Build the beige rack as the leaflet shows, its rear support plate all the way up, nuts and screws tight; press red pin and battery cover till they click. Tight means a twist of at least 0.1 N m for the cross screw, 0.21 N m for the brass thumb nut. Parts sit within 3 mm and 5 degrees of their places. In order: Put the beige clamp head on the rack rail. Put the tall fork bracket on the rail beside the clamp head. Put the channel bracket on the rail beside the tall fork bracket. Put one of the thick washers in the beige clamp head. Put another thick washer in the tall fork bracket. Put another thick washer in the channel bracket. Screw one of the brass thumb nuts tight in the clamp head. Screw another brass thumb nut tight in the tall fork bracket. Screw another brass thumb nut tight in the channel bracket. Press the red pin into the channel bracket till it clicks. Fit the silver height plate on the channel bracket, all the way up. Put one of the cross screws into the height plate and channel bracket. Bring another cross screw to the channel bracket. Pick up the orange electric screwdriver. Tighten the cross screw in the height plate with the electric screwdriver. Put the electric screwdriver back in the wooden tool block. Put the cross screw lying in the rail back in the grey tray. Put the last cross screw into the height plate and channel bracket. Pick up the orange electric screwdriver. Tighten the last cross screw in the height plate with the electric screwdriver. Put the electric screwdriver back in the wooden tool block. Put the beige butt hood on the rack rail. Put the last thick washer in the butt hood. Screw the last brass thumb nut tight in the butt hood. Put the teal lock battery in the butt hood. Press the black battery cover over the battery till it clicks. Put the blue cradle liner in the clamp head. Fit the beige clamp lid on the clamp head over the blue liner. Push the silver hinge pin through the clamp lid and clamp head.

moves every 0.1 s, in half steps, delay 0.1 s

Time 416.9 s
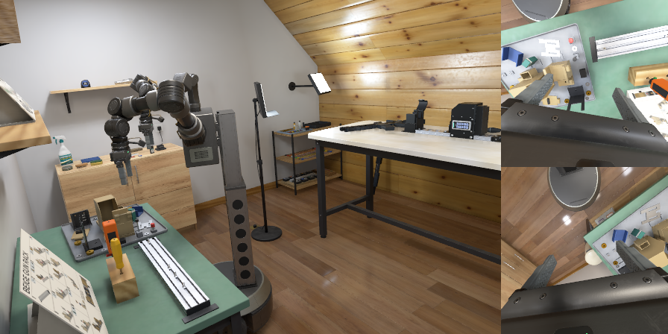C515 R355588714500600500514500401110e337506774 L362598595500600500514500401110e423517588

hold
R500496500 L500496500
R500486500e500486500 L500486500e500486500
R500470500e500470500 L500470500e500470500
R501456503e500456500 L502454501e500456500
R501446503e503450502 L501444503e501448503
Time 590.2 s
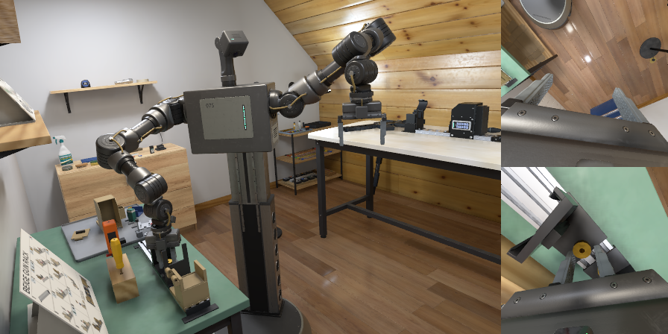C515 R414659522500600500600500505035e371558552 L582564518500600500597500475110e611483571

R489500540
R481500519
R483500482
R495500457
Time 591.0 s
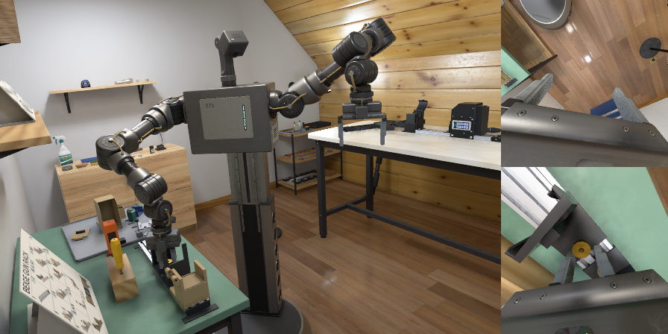C515 R414659522500600500600500505035e371558552 L582564517500600500597500475110e611483571

R489498540e477496512
R481498519
R482500480
R495502457
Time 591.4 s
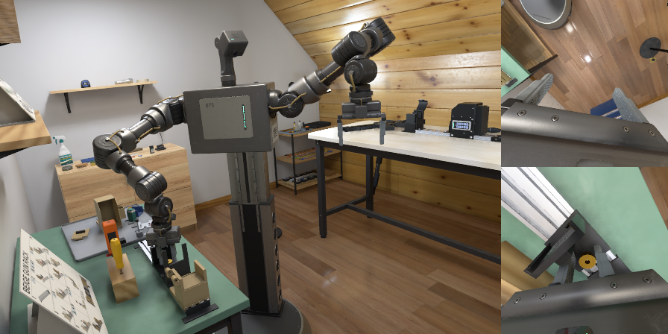C515 R412659528500600500600500505036e367558554 L582564518500600500597500475110e611483571

R509500459
R518500483
R516500519
R505500543
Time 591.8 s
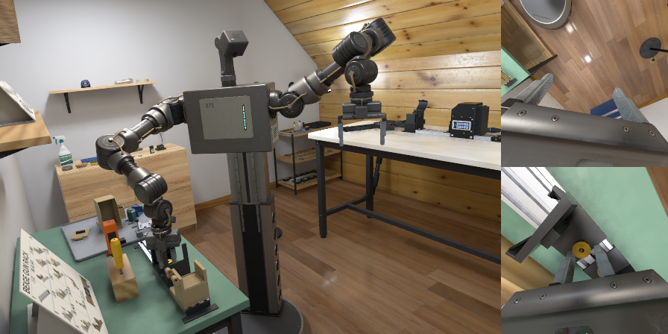C515 R414659522500600500600500504036e371558552 L582564517500600500597500475110e611483571

R492500540
R480500518
R483498482
R493500458e517488487
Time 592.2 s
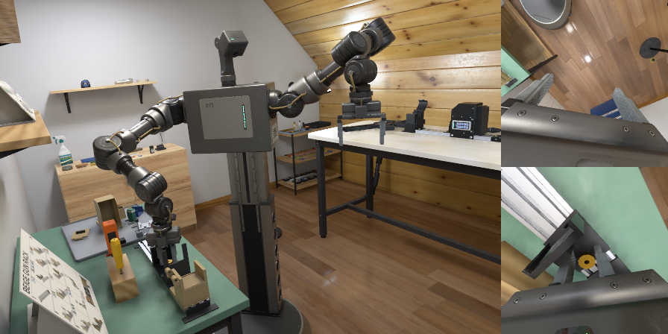C515 R412659527500600500600500505036e367559554 L582564518500600500597500475110e611483571

R508500460e530492481
R518500483
R516500519
R506498541
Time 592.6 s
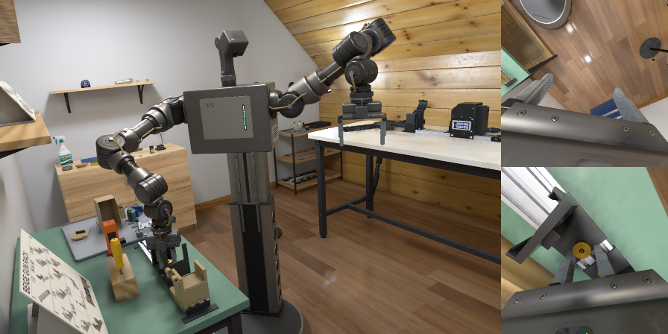C515 R413659522500600500600500505035e371558552 L582564518500600500597500475110e611483571

R491498539
R482498517
R483500482
R495500457
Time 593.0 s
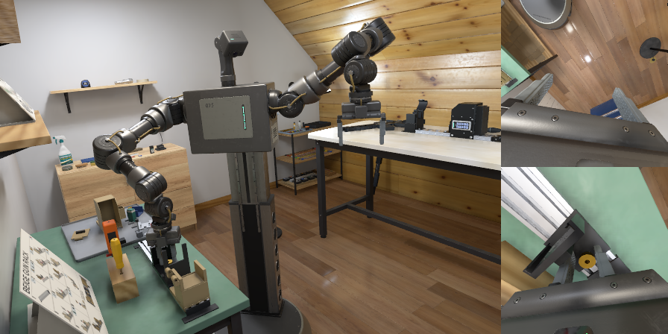C515 R411659527500600500600500505036e367558554 L582564518500600500597500475110e611483571

R508500460
R516500482
R516502519
R506500544
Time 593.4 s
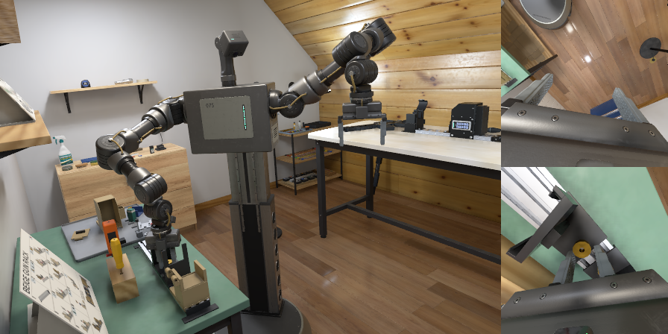C515 R414659522500600500600500504035e370558552 L582564517500600500597500475110e611483571

R489498540
R482498517
R484500481e499490497
R494500456
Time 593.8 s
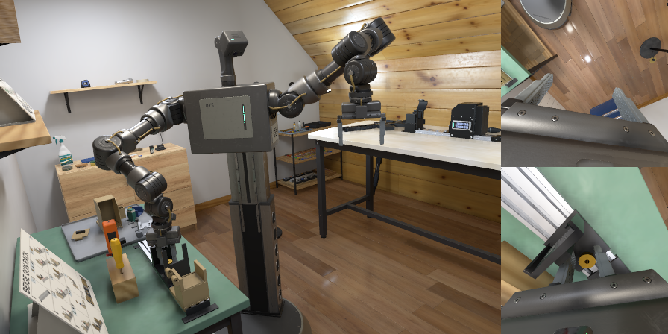C515 R412659527500600499600500505036e367559554 L582564518500600500597500475110e611483571

R508500460
R518500483
R516500519
R506500544
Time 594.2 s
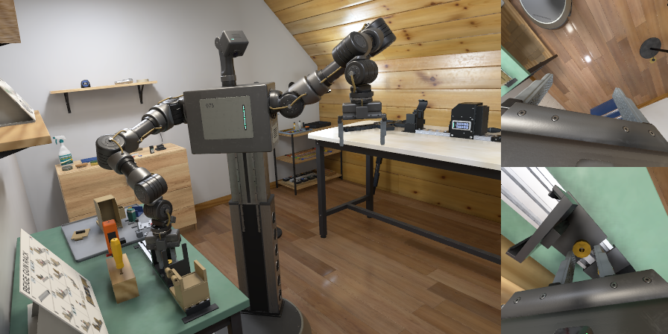C515 R414659522500600500600500504036e371558552 L582564517500600500597500475110e611483571

R491500541
R481500519
R481498481
R494500456
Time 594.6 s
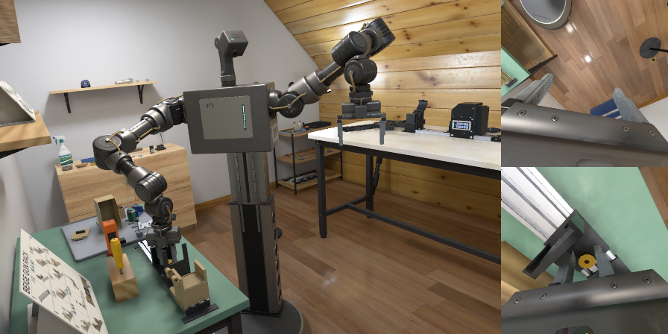C515 R412659527500600500600500505036e367559554 L582564518500600500597500475110e611483571

R509500459
R518500483
R516500519e504498498
R506500544
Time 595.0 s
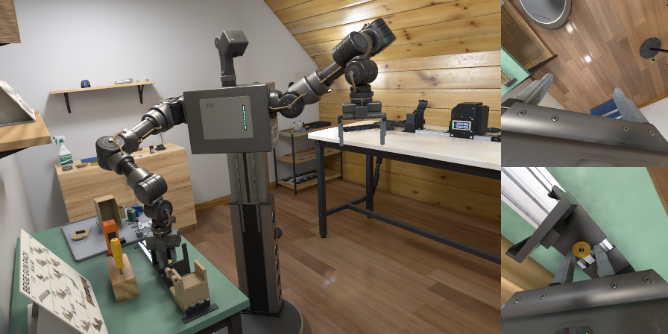C515 R414659522500600500600500504036e371559552 L582564517500600500597500475110e611483571

R503498542
hold
hold
R504500500
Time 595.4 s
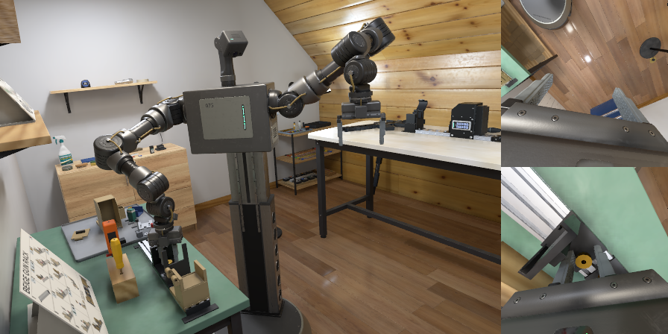C515 R413659528500600499600500504036e368559553 L582564518500600500597500475110e611483571

hold
R497500501
R486500501
R479500488
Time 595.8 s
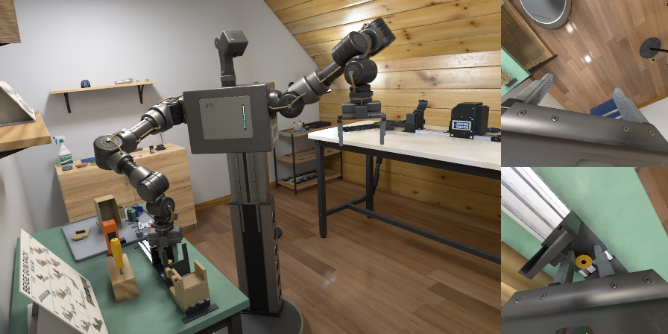C515 R413659528500600500600500504035e368559553 L582564518500600500597500475110e611483571

R487500464
R503500457
R514500469
R520500503
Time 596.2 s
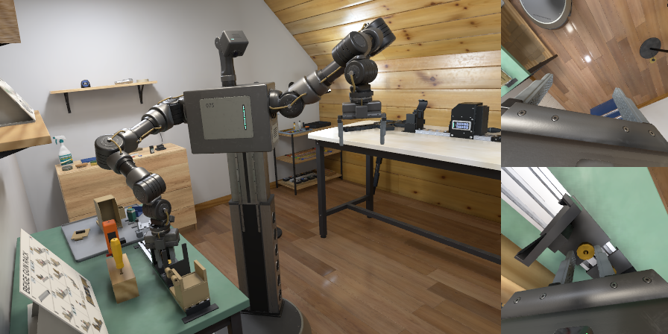C515 R412659522500600500600500505035e369558553 L582564518500600500597500475110e611483571

R511500535
R496500545
R486500531
R480498497e488492504
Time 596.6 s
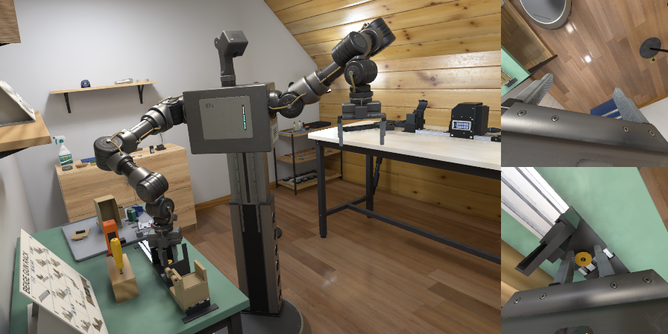C515 R413659527500600500600500505035e368559553 L582564518500600500597500475110e611483571

R487500467e510488492
R504500455
R514500469
R518500501
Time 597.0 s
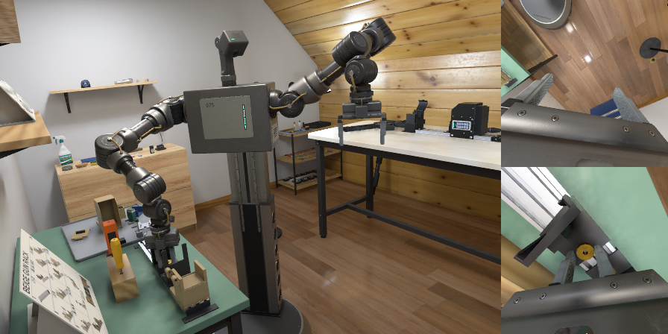C515 R412659522500600500600500505035e369558553 L582564518500600500597500475110e611483571

R511500535
R496500545
R485500533
R481500500
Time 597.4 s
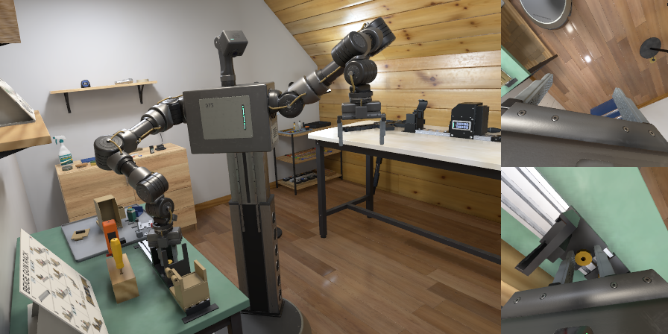C515 R413659527500600500600500505035e369559553 L582564518500600500597500475110e611483571

R489498465
R504500455
R514500469
R518500501
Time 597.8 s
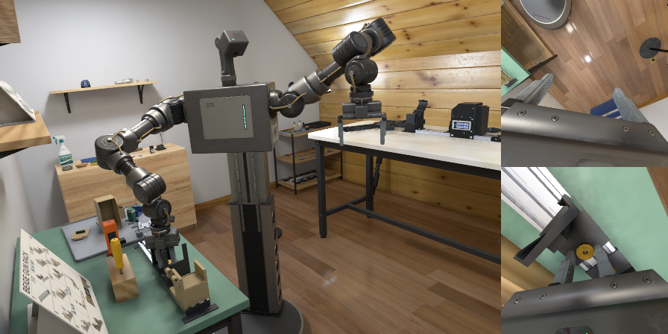C515 R412659522500600500600500505035e369559553 L582564518500600500597500475110e611483571

R511498535
R496498545
R486498531e478494510
R482500499
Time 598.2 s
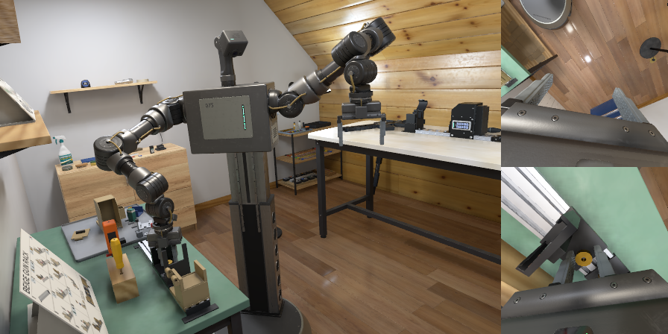C515 R413659527500600500600500505035e368559554 L582564518500600500597500475110e611483571

R487500464
R503500457
R515500467
R518500501
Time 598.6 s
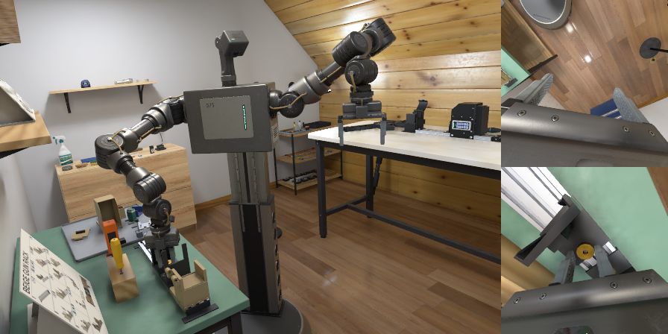C515 R412659522500600500600500505035e369558553 L582564518500600500597500475110e611483571

R511500535
R496500545
R485500533
R481500500
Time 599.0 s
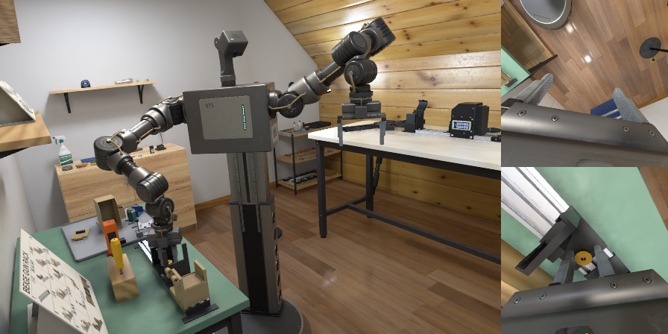C515 R413659527500600499600500505035e369559553 L582564518500600500597500475110e611483571

R487500467
R504500455
R514500469
R518500501
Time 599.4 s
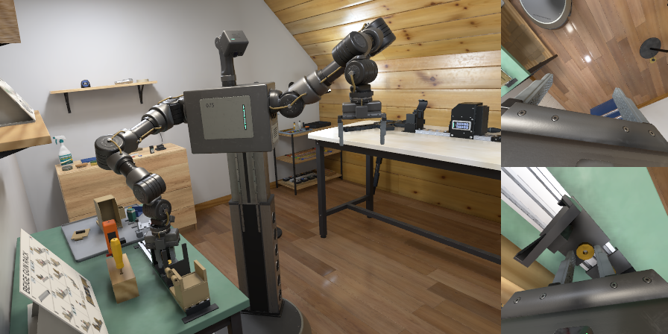C515 R412659523501600500600499505036e369559553 L582564518500600500597500475110e611483571

R511500535e493498503
R497498543
R484498530
R481498500
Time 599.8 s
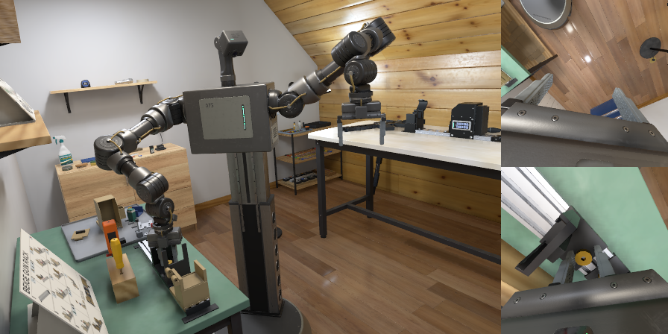C515 R413659527500600499600500505035e369559553 L582564518500600500597500475110e611483571

R487500467
R504500455
R514500466
R518500501
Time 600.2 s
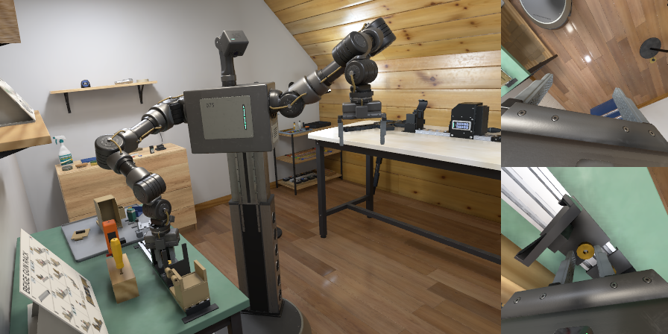C515 R412659522500600500600500505035e369558553 L582564518500600500597500475110e611483571

R511500535
R496500545
R486500531
R482498499
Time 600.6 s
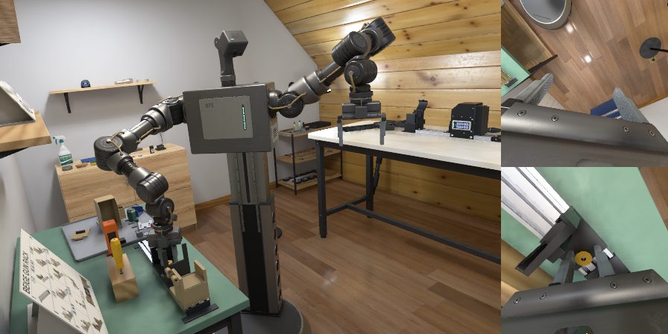C515 R413659527500600500600500505035e369559553 L582564518500600500597500475110e611483571

R489498465
R503500457
R514500469e529494483
R518500501
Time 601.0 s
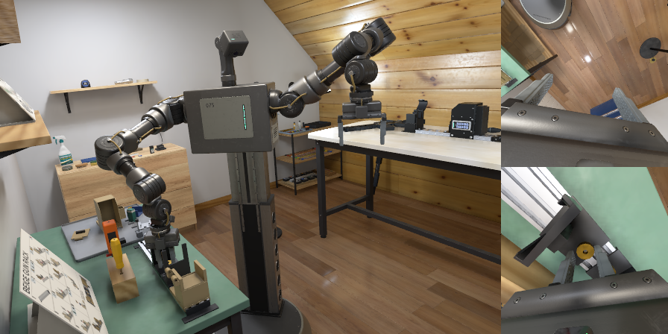C515 R412659523500600500600500505036e369559553 L582564518500600500597500475110e611483571

R513498533
R496500545
R485500533
R481500500
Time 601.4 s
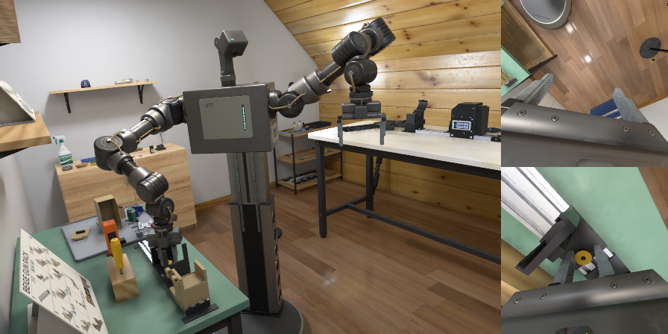C515 R413659527500600499600500505035e369559553 L582564518500600500597500475110e611483571

R487500467
R496500456
R496500467
hold
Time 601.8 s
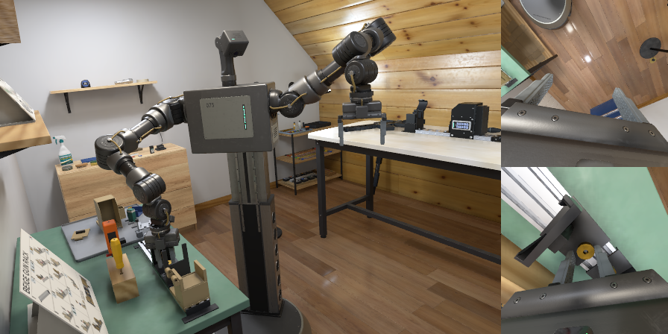C515 R412659522500600500600500505036e369559553 L582564518500600500597500475110e611483571

hold
hold
R509500501
R518500504
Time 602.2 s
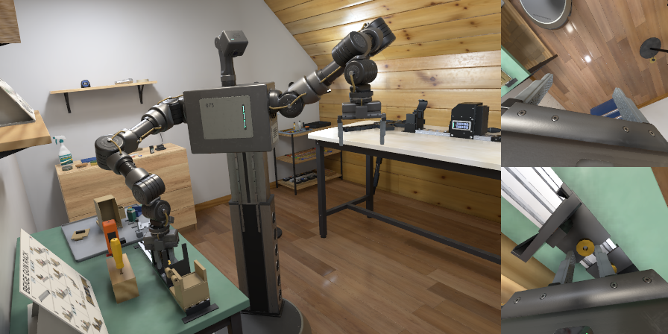C515 R412659521501600500600499504036e370559553 L582564518500600500597500475110e611483571

R518500525
R505498543e484498507
R492500540
R482498517
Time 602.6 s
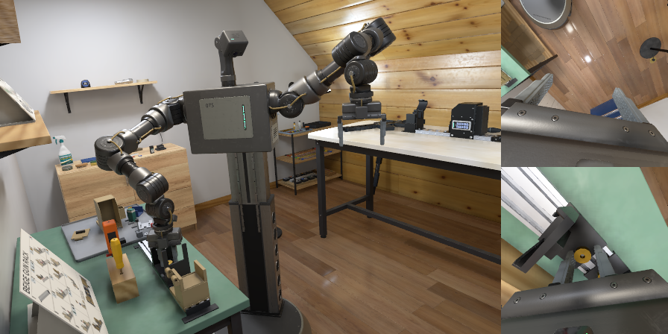C515 R413659526500600499600500505036e369559553 L582564517500600500597500475110e611483571

R483498482
R493500458
R508502460
R519502481
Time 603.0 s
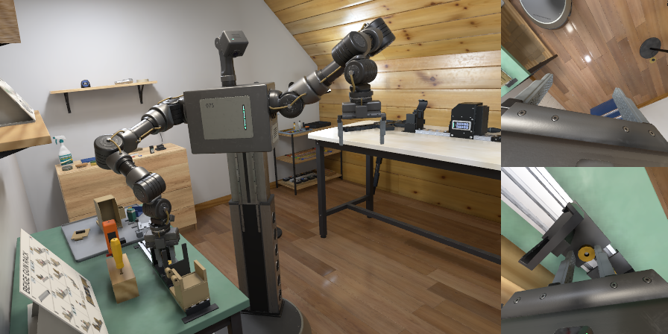C515 R412659523500600500600500505036e368559553 L582564518500600500597500475110e611483571

R517500518
R506498544
R490498543
R480500521
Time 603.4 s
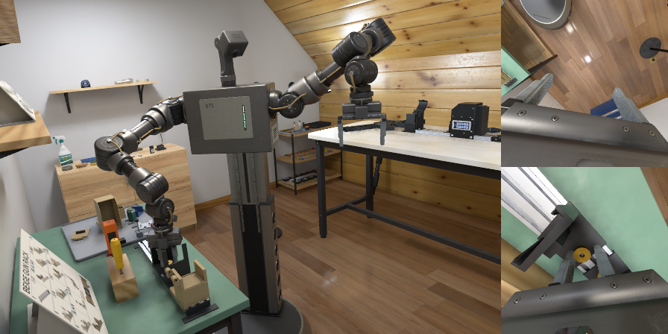C515 R413659526500600499600500505036e369559553 L582564517500600500597500475110e611483571

R483500482
R494500456e520490486
R509500459
R518500478499502502500
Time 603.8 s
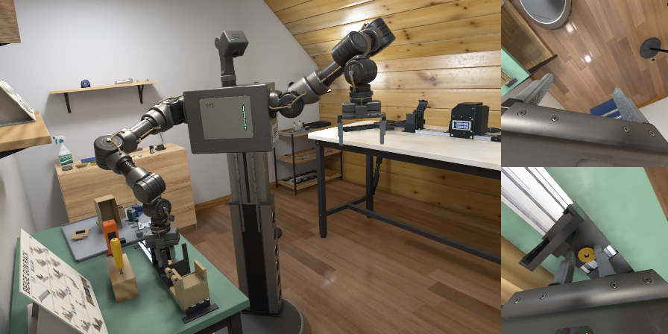C515 R412659523501600500600499505036e368559554 L582564518500600500597500475110e611483571

R518502520
R507500542500498500500
R499498537500486500500
R498500515501472498500
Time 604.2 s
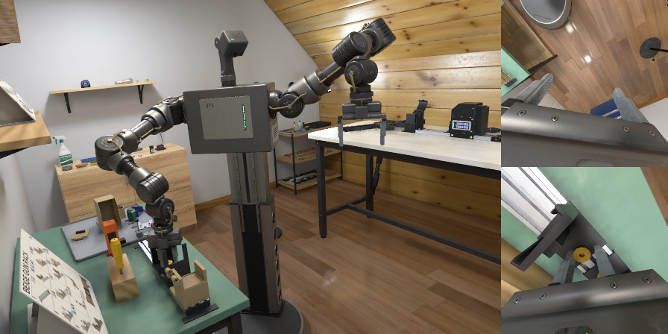C515 R414659525500600499600500505036e370559553 L582564517500600500597500475110e611483571

R495500492500464500500
R496500484500464500500
R497500486500476500500
hold
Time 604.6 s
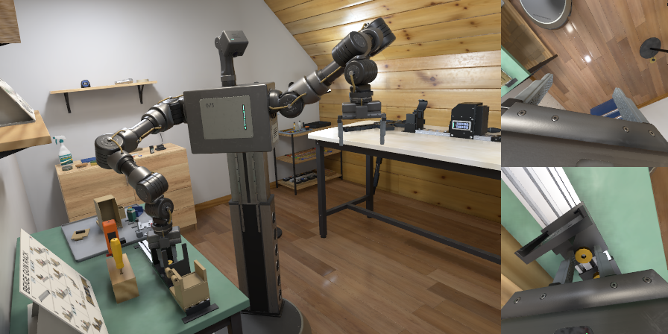C515 R413659525500600500596500527035e369558553 L582564518500600500597500475110e611483571

hold
hold
hold
R500500500500500500465
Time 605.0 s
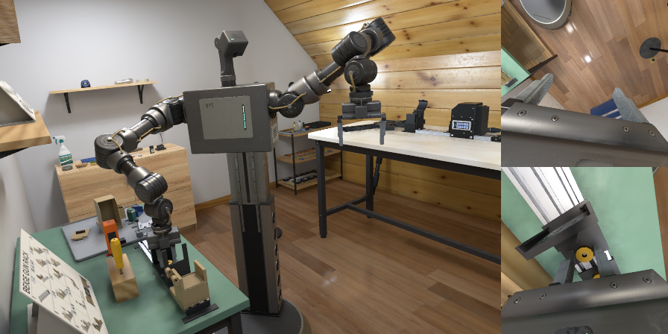C515 R413659525500600500596500529035e369558553 L582564518500600500597500475110e611483571

hold
hold
hold
hold
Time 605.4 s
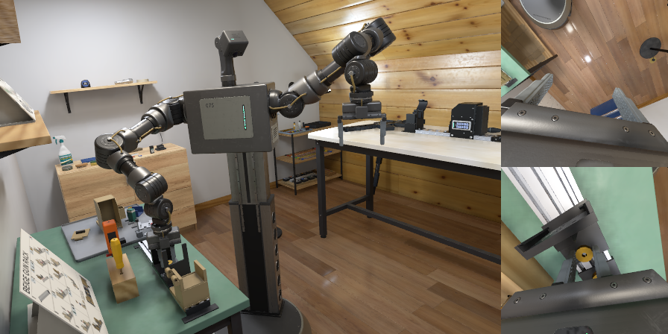C515 R413659524500600500596500529029e369558553 L582564518500600500597500475110e611483571

hold
R499500502500518500500
R499500502500548500500e499506502
R499500502500558500500
R500500500500538500500
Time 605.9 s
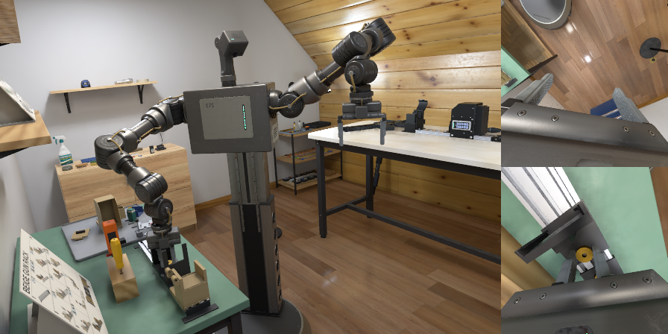C515 R413659525500600500599500517029e369558553 L582564518500600500597500475110e611483571

hold
hold
hold
R498500499500524500500
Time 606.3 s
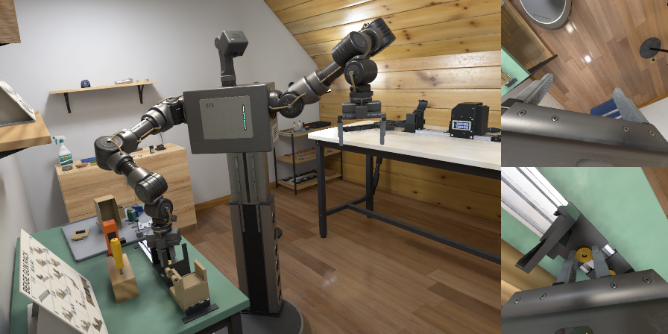C515 R413659525500600500600500501027e369559553 L582564518500600500597500475110e611483571

R498500499500546500500
R498500499500542500500
hold
hold
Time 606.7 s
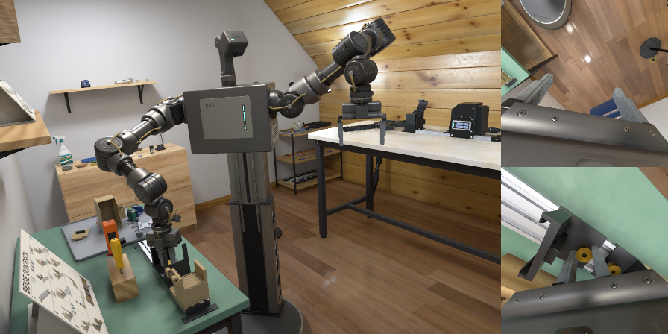C515 R413659525500600500598500481027e368561554 L582564518500600500597500475110e611483571

hold
R500500500500504500512
hold
hold
hold
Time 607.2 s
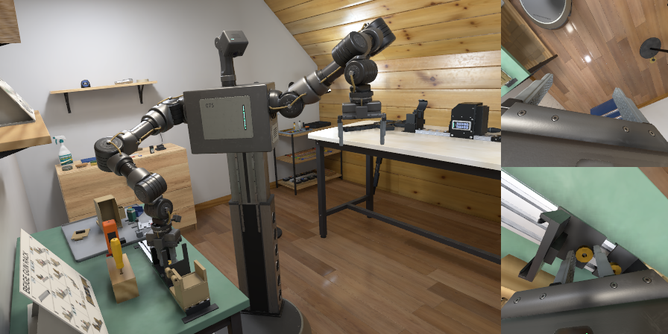C515 R413659525500600500598500479039e368561554 L582564518500600500597500475110e611483571

R500488500500500500500
R500470500
R500444500
R500422500e484446495
